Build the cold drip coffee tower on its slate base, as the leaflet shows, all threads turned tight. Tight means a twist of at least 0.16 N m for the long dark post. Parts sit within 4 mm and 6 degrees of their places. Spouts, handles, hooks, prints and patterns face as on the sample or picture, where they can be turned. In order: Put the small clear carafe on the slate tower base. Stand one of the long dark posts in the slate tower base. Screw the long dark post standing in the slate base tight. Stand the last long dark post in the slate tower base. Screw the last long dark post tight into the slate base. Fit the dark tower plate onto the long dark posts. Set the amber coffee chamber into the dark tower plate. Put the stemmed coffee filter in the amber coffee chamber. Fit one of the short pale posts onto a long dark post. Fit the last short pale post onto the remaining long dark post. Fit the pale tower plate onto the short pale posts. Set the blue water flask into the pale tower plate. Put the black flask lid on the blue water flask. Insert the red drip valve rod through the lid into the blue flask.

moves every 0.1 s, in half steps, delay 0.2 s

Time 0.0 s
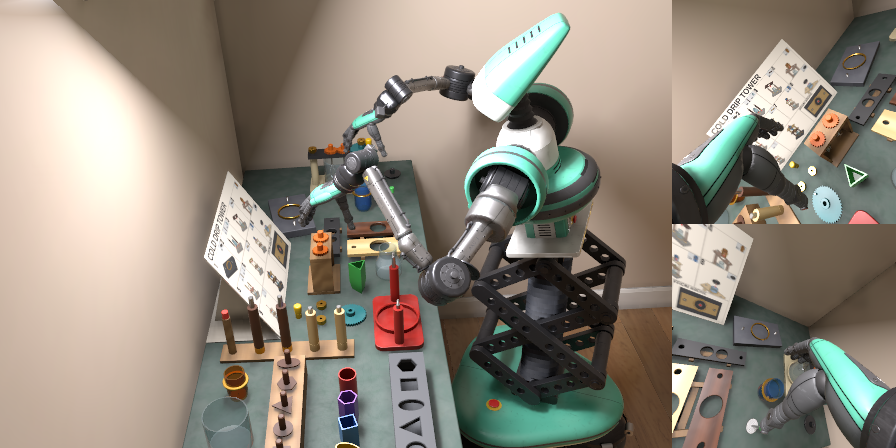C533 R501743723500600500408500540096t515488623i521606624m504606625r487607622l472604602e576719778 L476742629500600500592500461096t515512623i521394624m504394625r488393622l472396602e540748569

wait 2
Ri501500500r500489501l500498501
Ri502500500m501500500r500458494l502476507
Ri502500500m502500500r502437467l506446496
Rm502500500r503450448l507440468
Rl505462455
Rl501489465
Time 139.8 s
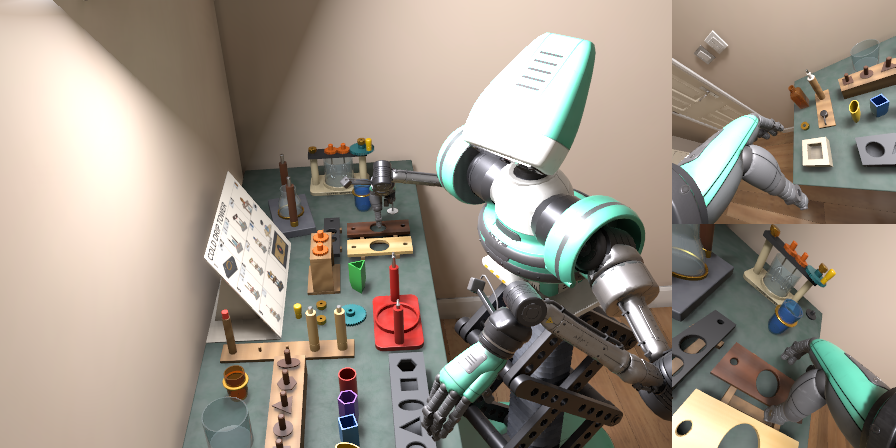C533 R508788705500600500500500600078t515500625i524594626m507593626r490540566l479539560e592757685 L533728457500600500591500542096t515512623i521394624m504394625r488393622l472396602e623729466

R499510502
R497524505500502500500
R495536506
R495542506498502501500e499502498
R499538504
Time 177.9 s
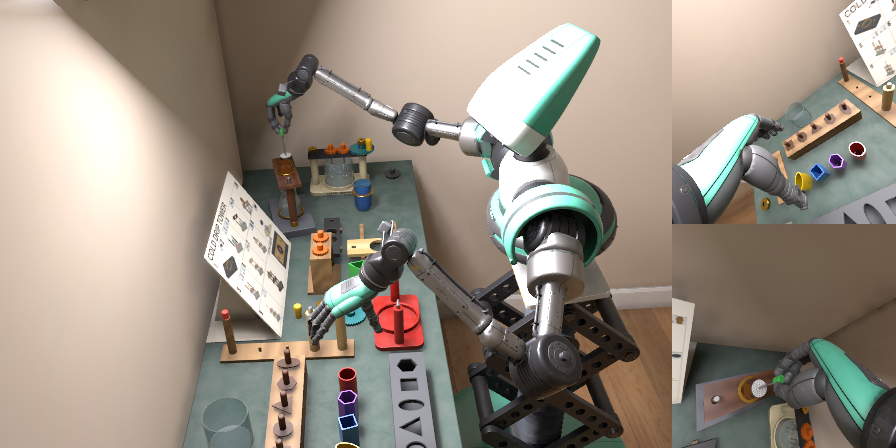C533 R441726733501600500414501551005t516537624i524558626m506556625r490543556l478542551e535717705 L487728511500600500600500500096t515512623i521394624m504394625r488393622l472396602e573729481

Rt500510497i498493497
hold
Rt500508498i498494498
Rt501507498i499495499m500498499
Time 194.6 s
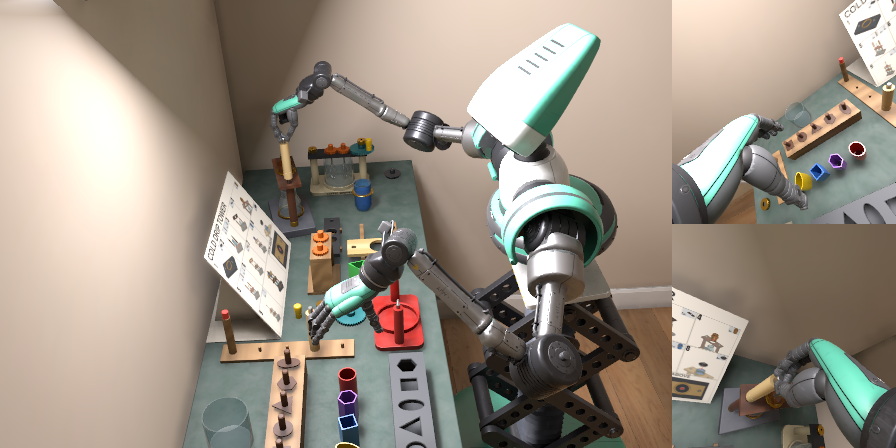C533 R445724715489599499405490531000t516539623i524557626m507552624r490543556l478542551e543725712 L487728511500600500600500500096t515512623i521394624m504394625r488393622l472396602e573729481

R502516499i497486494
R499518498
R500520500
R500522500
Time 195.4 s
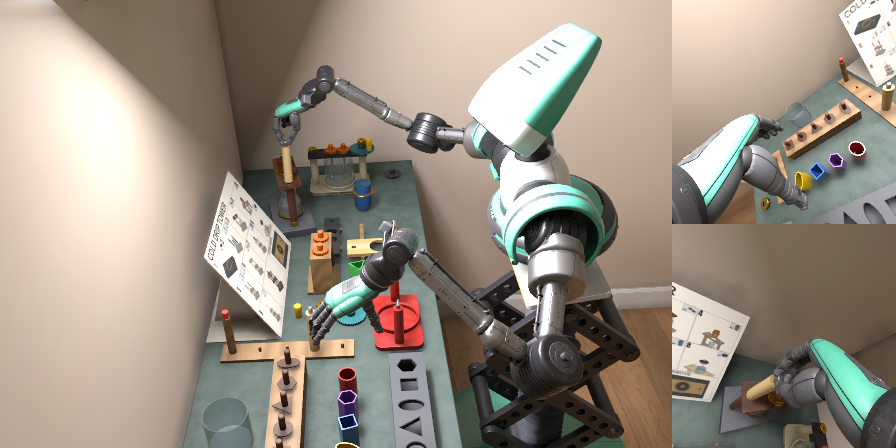C533 R446727715488599499405489531000t516539623i525557625m507552624r490543556l478542551e546728713 L487728511500600500600500500096t515512623i521394624m504394625r488393622l472396602e573729481

R500524500
R500528500
R498530501
R498532501t501513495i497490496m499495497
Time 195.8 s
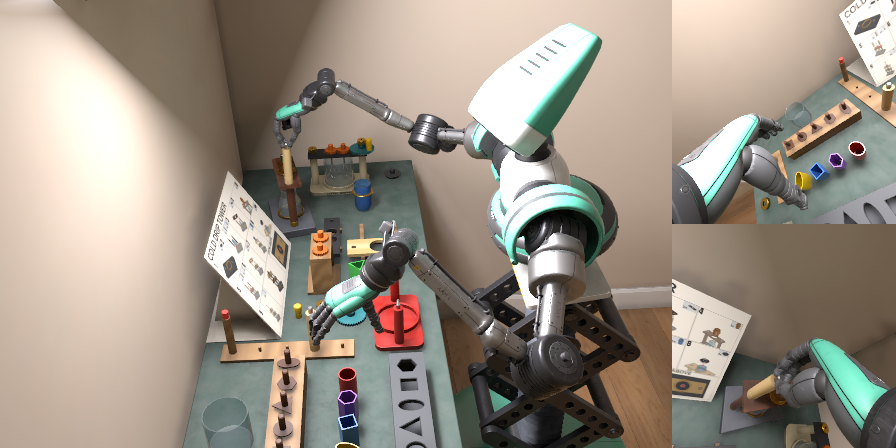C533 R446729714488599499406489531000t516540623i525557626m507552624r490543556l478542551e547729713 L487728511500600500600500500096t515512623i521394624m504394625r488393622l472396602e573729481

R498536501
R499540502
R499544502
R499550502
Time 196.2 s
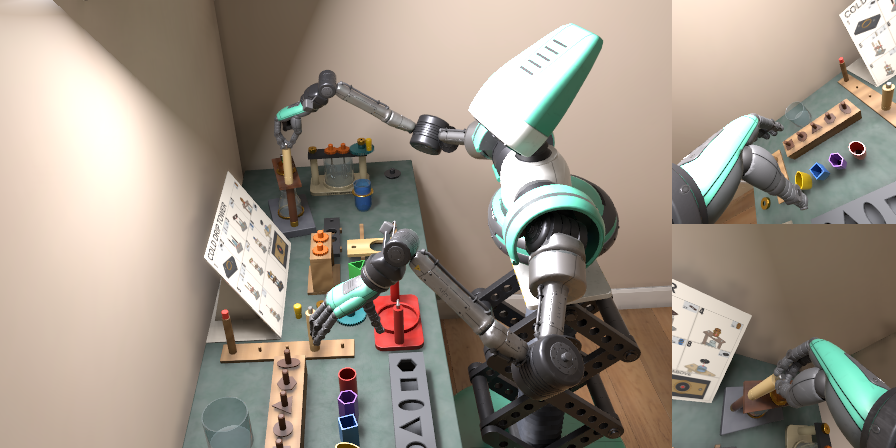C533 R446729714486599499406487531000t515541623i525558625m506551623r490543556l478542551e547730714 L488728510500600500600500500096t515512623i521394624m504394625r488393622l472396602e573729481

R499554502
R499558502
R494506506499500498500
hold
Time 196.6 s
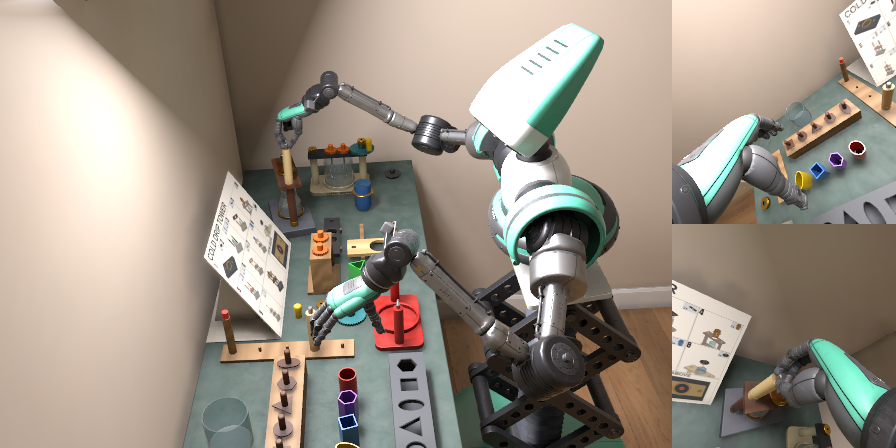C533 R447729714484599499406485531000t515542622i525559625m506550623r490543556l478542551e548730714 L488728510499600500600501500096t515512623i521394624m504394625r488393622l472396602e573729481

hold
hold
hold
hold
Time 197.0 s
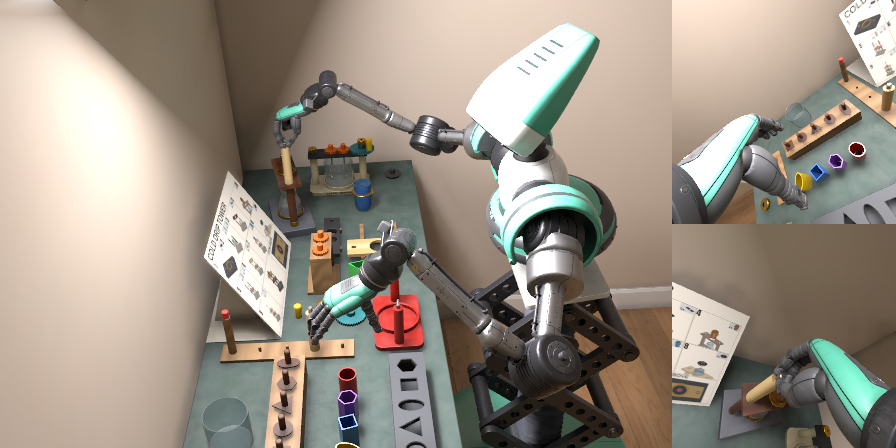C533 R446729715485599499406486531000t515542622i525559626m506550623r490543556l478542551e548730714 L487728511500600500600500500096t515512623i521394624m504394625r488393622l472396602e573729481

R498504501
R500500500t502509497i498491498m500498499
Rt501503499i499497499m500499500
Rt500499500i500501500m500501500
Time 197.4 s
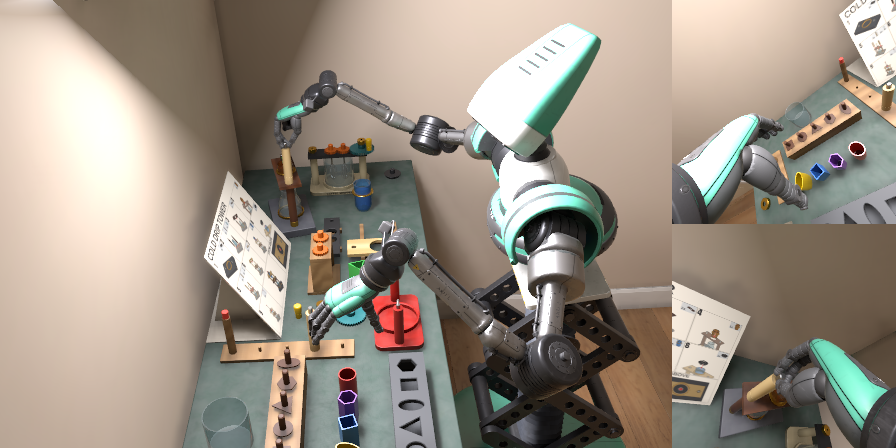C533 R446729715485599499406486531000t515541623i525559626m506550623r490543556l478542551e548730714 L487728511500600500600500500096t515512623i521394624m504394625r488393622l472396602e573729481

Rt500499500i500502500m500501500
Rt500498500i500502500m500502500
Rt500497500i499502500m500503500
Rt500494500i499505499m500509500r500499501l500499501
Rt500491501i499506499m500515502r500499502
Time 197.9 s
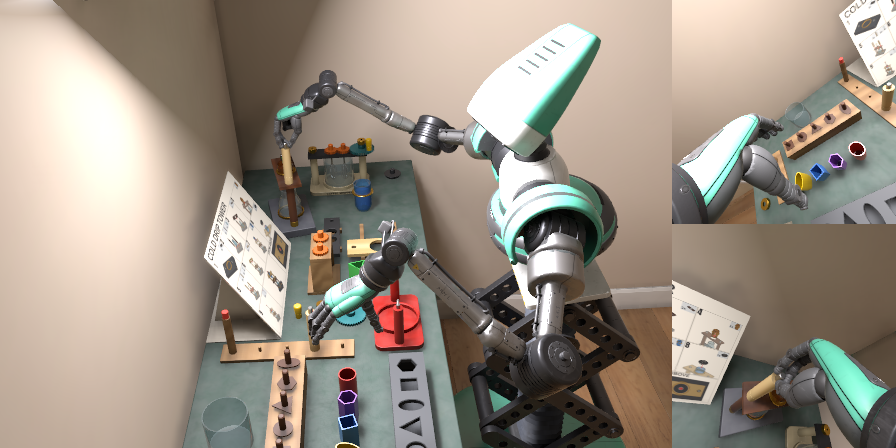C533 R446729715485599499406486531002t515540623i526562626m506551623r490543556l478542551e548730714 L487728511500600500600500500096t515512623i521394624m504394625r488393622l472396602e573729481

Rt500492501i499505499m501516502r500498506l500499504
Rt500494501i499501500m501508502r500499504
Ri499498500m500501501l501499506
Rr500498503
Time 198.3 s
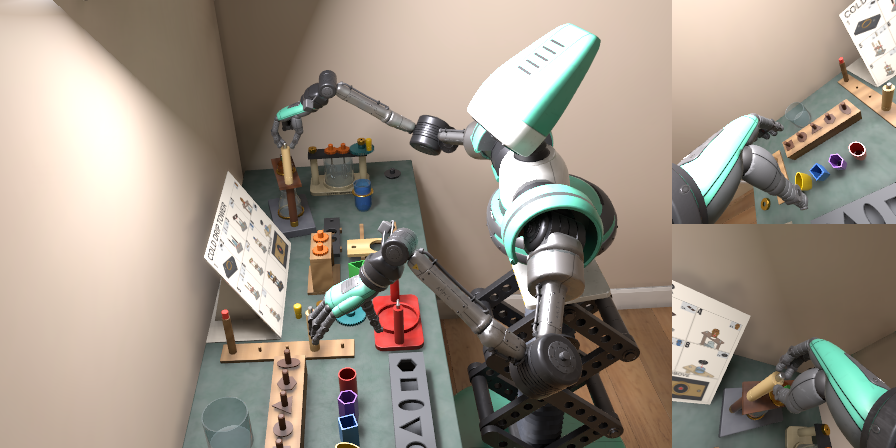C533 R446729715485599499406486531022t515531624i524568625m506567624r490541560l478540553e548730714 L487728511500600500600500500096t515512623i521394624m504394625r488393622l472396602e573729481

Rm500498500r500498503l501499504
Rr500499503
Rt500499500
R500496500r500501501
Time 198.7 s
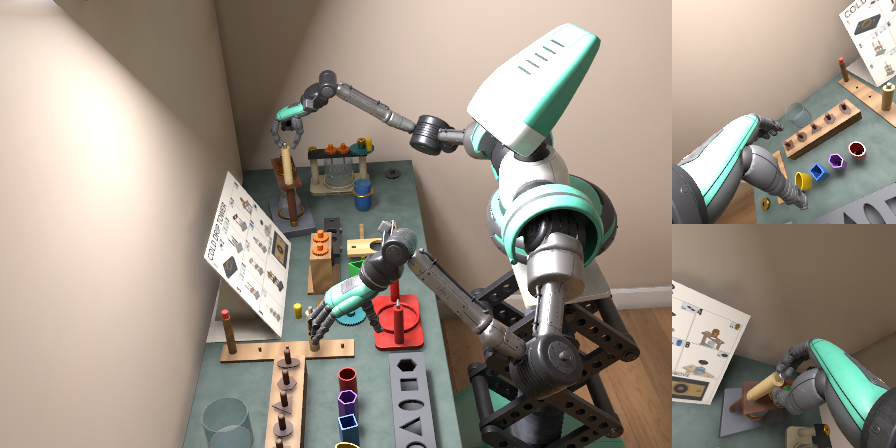C533 R446729715485599499406486531022t515529624i524566625m506566625r490539564l479539559e548730714 L487728511500600500600500500096t515512623i521394624m504394625r488393622l472396602e573729481

R501482496500498500500r500501501
R500466487500494500500t500498500i500502500m500502500r500501501
R504462457503484497500
R506470425505474496500m500501500
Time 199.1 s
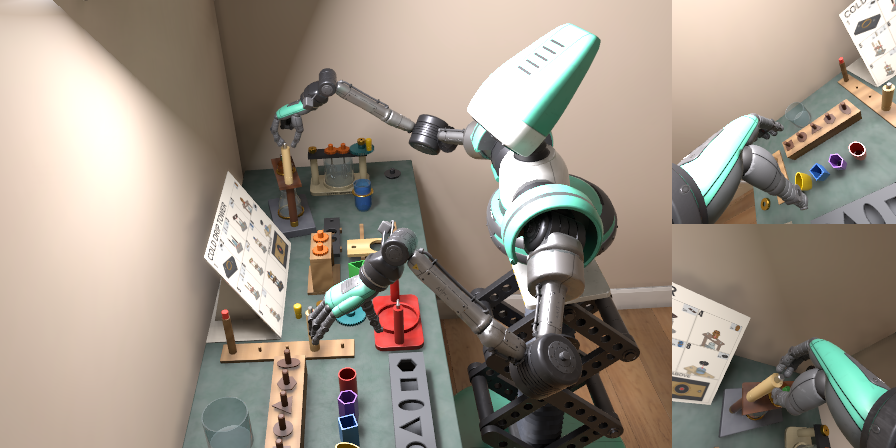C533 R446726713485599499405486529024t515527624i524566625m506566625r490540565l479539559e546728713 L487728511500600500600500500096t515512623i521394624m504394625r488393622l472396602e573729481

R506488404505468496500
R508506397503468495500
R510520397503470495500 L500500500
R511526398503472495500
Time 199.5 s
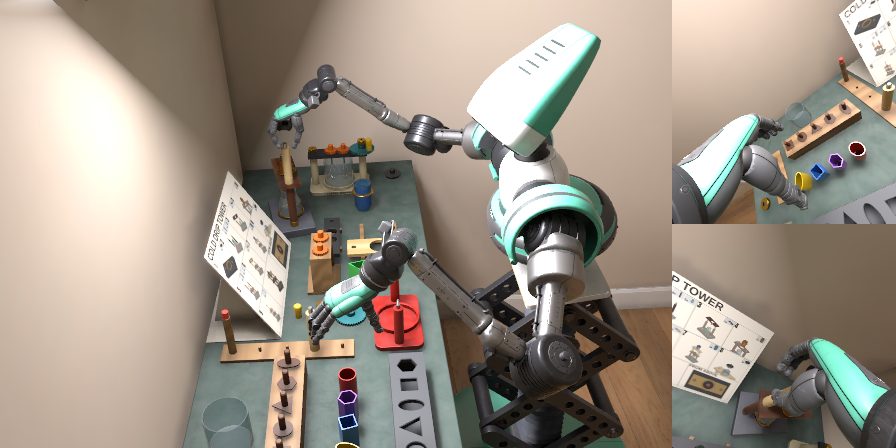C533 R447723695489599500401489508026t515526624i524567625m506567625r490540566l479539559e542729710 L487728511500600500600500500096t515512623i521394624m504394625r488393622l472396602e573729481

R511530398501474496500
R513534400501476496500
R514536402501478496500
R512536402501478496500e489516476
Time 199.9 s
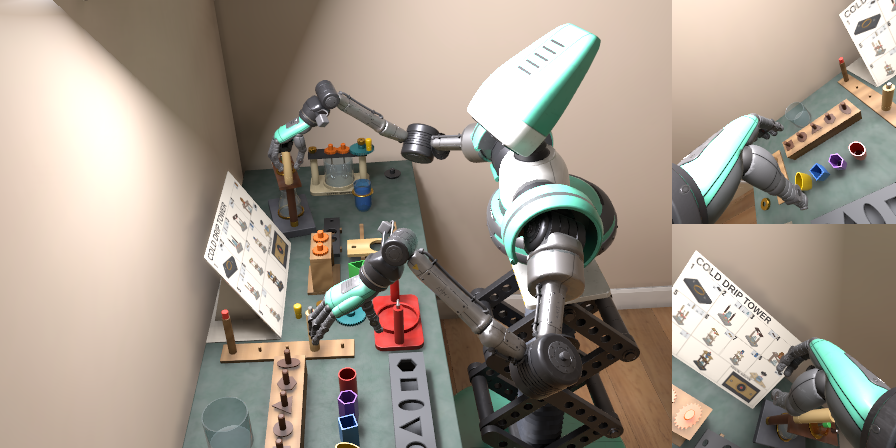C533 R450729673492600500401492488026t515526624i524567625m506567625r490540566l479539559e540733705 L487728511500600500600500500096t515512623i521394624m504394625r488393622l472396602e573729481

R512536402501480498500
R512536402501482498500
R513536400499482498500
R514536402499484498500
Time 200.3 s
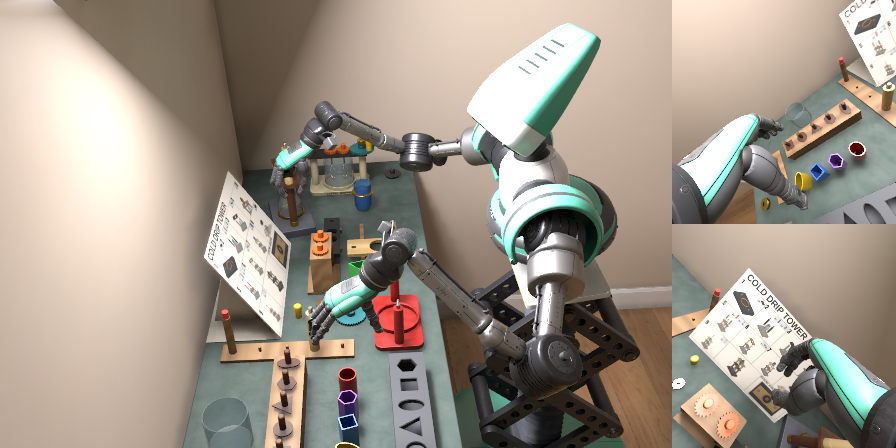C533 R453737652494600500404495473026t515526624i524567625m506567625r490540566l479539559e537737698 L487728511500600500600500500096t515512623i521394624m504394625r488393622l472396602e573729481

R514536402501486496500
R514536402501488496500
R514536402499488498500
R514536402499488498500
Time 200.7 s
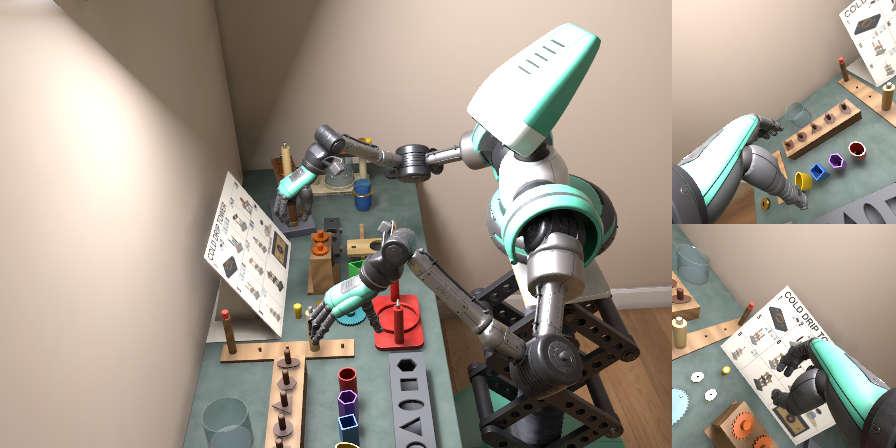C533 R456745630497600500407497463026t515526624i524567625m506567625r490540566l479539559e533741689 L487728511500600500600500500096t515512623i521394624m504394625r488393622l472396602e573729481

R514534402499490498500
R516534401499492498500
R516534401499492498500
R516532401500492500500
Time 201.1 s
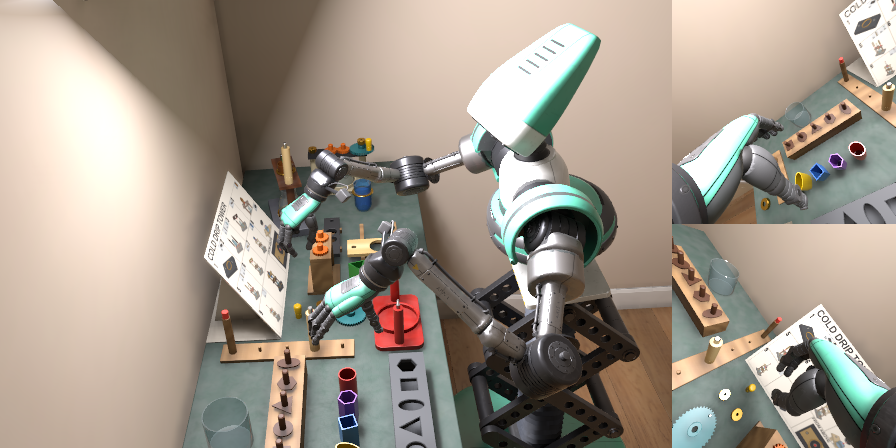C533 R459753609499600500410499456026t515526624i524567625m506567625r490540566l479539559e530743677 L487728511500600500600500500096t515512623i521394624m504394625r488393622l472396602e573729481

R514530404500494500500
R514528408
R511522426500498500500e494496454
R508514450
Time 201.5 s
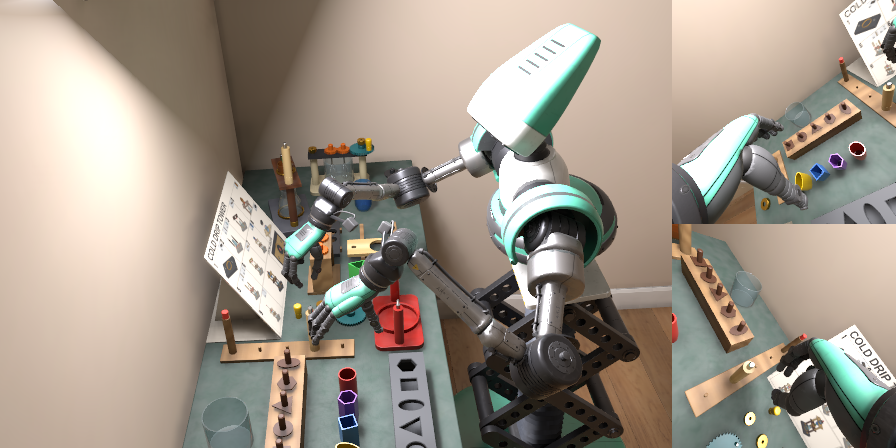C533 R462760588500600500412500452026t515526624i524567625m506567625r490540566l479539559e528745664 L487728511500600500600500500096t515512623i521394624m504394625r488393622l472396602e573729481

R503506476
R502502493
hold
hold
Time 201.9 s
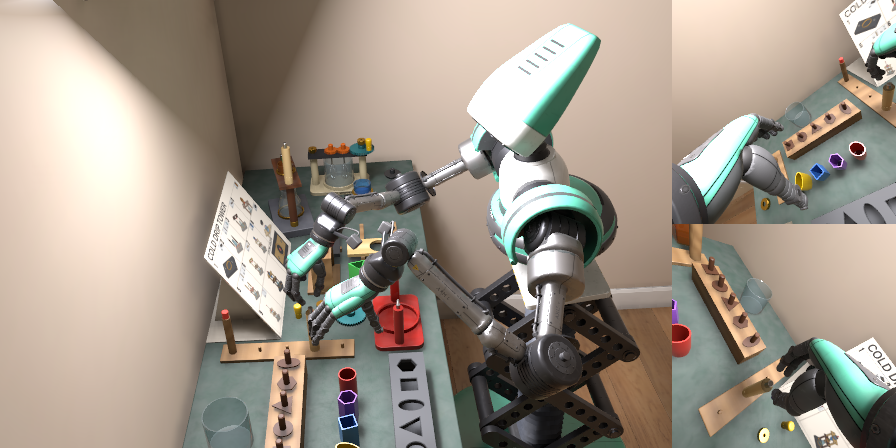C533 R463762581500600500412500452026t515526624i524567625m506567625r490540566l479539559e527744659 L487728511500600500600500500096t515512623i521394624m504394625r488393622l472396602e573729481

hold
R500516500499500498500
R502532499t500502500i500498500m500498500
R502538499i500499500m500499500
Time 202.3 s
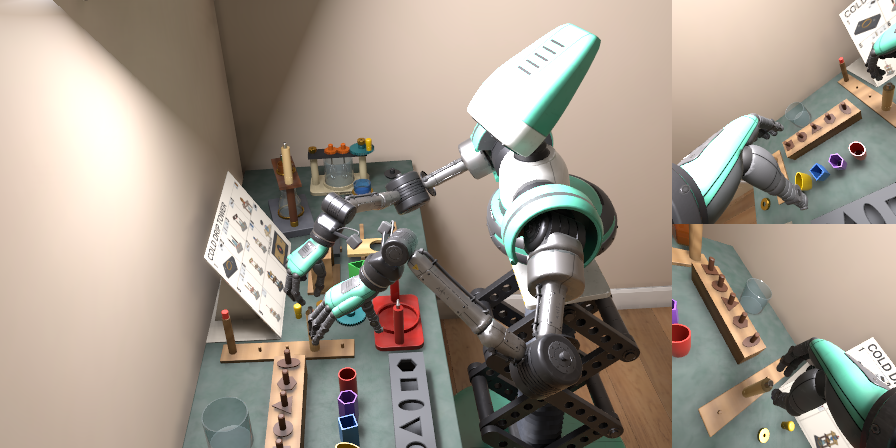C533 R463762581500600500413500452026t515526624i524567625m506567625r490540566l479539559e527744660 L487728511500600500600500500096t515512623i521394624m504394625r488393622l472396602e573729481

R500532500498500501500t501507499i500497500m500497499r500500499l500500499
R500518500t500499500i500501500m500500501r500500501l500500501
Rt501505499i500498499m500497499r500500499l500500499
Rt500499501i500499501m500499501r500500501l500500501
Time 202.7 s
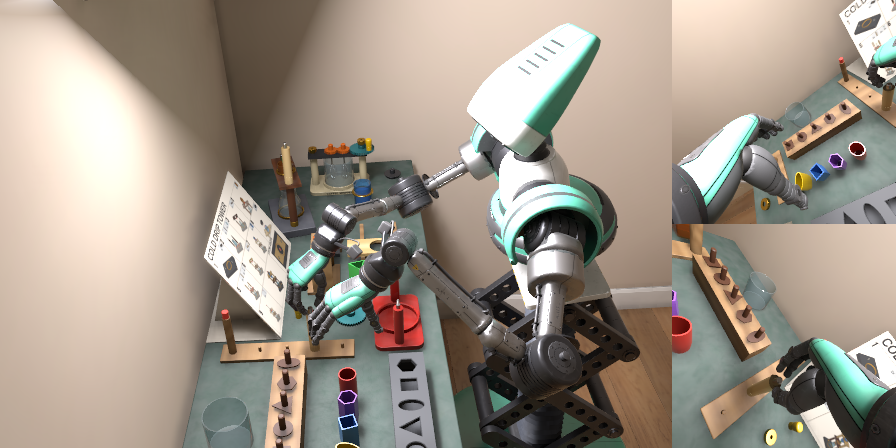C533 R463769581501600499412500452020t515530624i524565625m506565625r490540565l479539559e529747660 L487728511500600500600500500096t515512623i521394624m504394625r488393622l472396602e573729481

R502500499t500502501i500497501m500495500
Rt500502501i500497501
R500500500t500504500i500494500m500495500
Rt500505500i500493500m500495500
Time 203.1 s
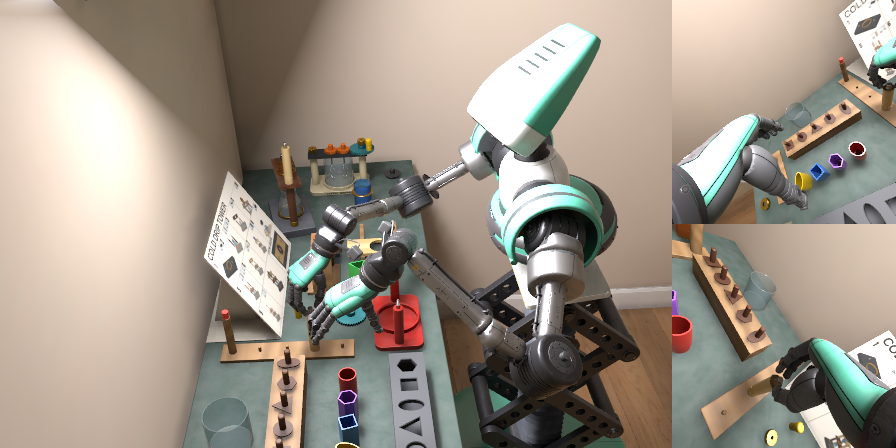C533 R463770581500600499412500452017t515531624i524564626m506562625r490540566l479539560e529747660 L487728511500600500600500500096t515512623i521394624m504394625r488393622l472396602e573729481

Rt500505500i500493499m500495500l500500499
Rt500504500i500493499m500495500
Rt499500500i500496500m500494500
Rt500506498i499497499m500497498r500500499
